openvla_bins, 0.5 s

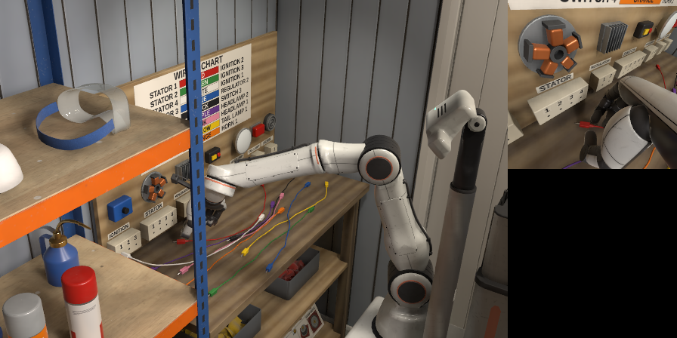R -206 190 1752, -41 84 35, 5 -36 93, 5, tips 25 47 155, 25 86 157, 9 62 105, -14 57 94, -31 55 84. Base. Camera 1011, 1 -89 -45

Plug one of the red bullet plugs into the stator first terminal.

135 141 153 143 101 120 10 128 128 128 128 128 128 128 128 128 128 128 128 128 128 128 128 128 128
